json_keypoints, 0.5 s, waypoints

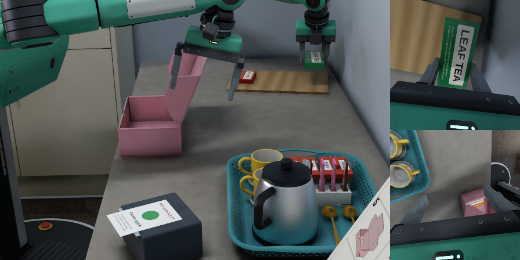R 701 -155 1012, -22 -10 -97, -89 -40 24, 110. L 771 493 888, -8 25 -97, 96 29 0, 57. Base. Camera 1208 -1266 1460, -39 83 -41, 91 42 -3
{"right": {"points": [726.8, -142.3, 1128.9, 758.6, -128.9, 996.9, 643.3, -180.3, 1027.9]}, "left": {"points": [780.1, 463.4, 1003.7, 807.6, 504.2, 887.7, 734.0, 481.8, 887.9]}, "base": [0.0, 0.0, 0.000]}

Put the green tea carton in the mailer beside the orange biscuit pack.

{"right": {"points": [726.6, -142.5, 1129.1, 758.4, -128.8, 997.1, 643.1, -180.2, 1027.9]}, "left": {"points": [593.8, 355.7, 1020.7, 653.5, 367.1, 911.0, 582.2, 377.3, 897.7]}}
